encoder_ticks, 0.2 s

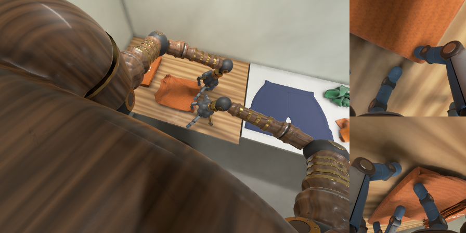R joints 31 62 -117 112 54 -53 -6, 449 115 829, -3 43 -90, -12 89 43, 37, tips 0 -28 179, 146 0 157, 0 29 179, -146 0 157. L joints 33 67 -106 86 61 -91 -22, 660 195 827, -6 31 -95, -11 94 32, 37, tips 0 28 179, 145 0 158, 0 -29 179, -146 0 158. Torso joints 439. Base. Head 38 70. Camera 80 33 1656, 26 21 -94, 61 -79 0
2399,2756,716,3323,2665,1448,1980,37,0,-28,179,146,0,157,0,29,179,-146,0,157,2420,2810,839,3028,2741,1013,1794,37,0,28,179,145,0,158,0,-29,179,-146,0,158,439,0,0,2048,2475,2848

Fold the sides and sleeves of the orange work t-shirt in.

2392,2752,719,3320,2662,1446,1985,39,0,-29,179,146,0,157,0,29,179,-146,0,157,2427,2810,837,3033,2740,1013,1793,37,0,28,179,146,0,157,0,-29,179,-146,0,157,439,0,0,2048,2475,2848
